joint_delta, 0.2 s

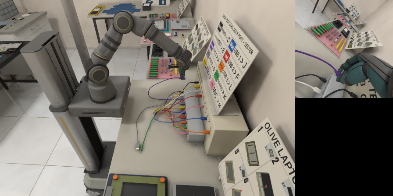R joints -28 33 -27 99 63 57 -114, 491 154 159, 4 -1 -100, 16 99 0, 7, tips 11 28 105, 19 48 105, 4 47 105. Torso joints 586. Base. Camera 389 -711 776, -9 74 -67, 100 8 -5

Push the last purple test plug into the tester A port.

R482598513346498546530493t503525490i498489495m501489495
